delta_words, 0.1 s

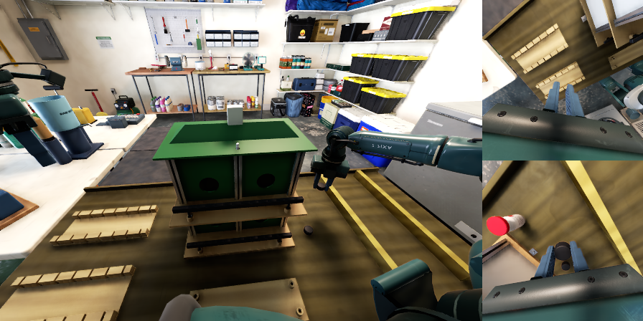R 306 437 445, 0 100 1, 94 0 -34, 29. L -394 182 266, 1 100 0, 79 0 -62, 14. Base. Head -18 35. Camera 561, 0 58 81, 100 0 0

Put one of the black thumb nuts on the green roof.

R left 18 up 54 away 3 tipnear 1 ccw 3 close 29 L right 0 B500500500 E500500
